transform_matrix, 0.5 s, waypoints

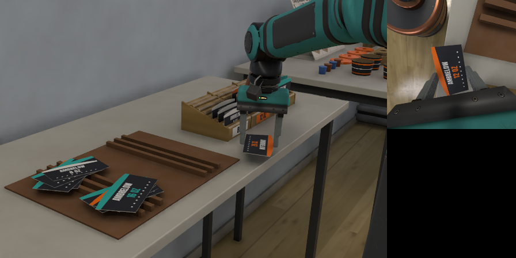R 399 -350 36, 1 1 -100, 93 37 1, 65. Camera 16 602 430, 48 -81 -34, -86 -51 2
matrix: -0.365 0.931 0.005 0.399 0.931 0.365 0.010 -0.350 0.008 0.009 -1.000 0.036; gripper: 0.065

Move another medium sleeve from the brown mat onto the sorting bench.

matrix: 0.053 0.999 0.002 0.374 0.999 -0.053 0.001 -0.416 0.001 0.002 -1.000 0.013; gripper: 0.057
